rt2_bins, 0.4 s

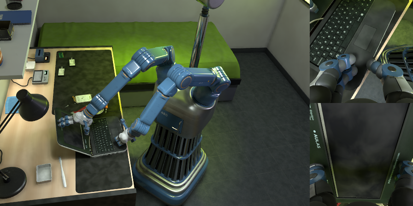R 641 -323 103, 51 -41 -76, 59 -48 65, 115, tips 0 -83 108, 15 81 110, -15 82 110. L 496 -106 49, -7 -54 -84, -99 16 -3, 19, tips 0 22 116, 15 -20 117, -13 -19 116. Camera 1386 570 1324, -65 -37 -67, -56 82 9

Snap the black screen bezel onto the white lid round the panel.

0 126 130 127 128 128 128 0 128 124 126 128 132 125 127 132 126 128 128 128 128 128 128 194 128 128 128 128 128 128 127 127 128
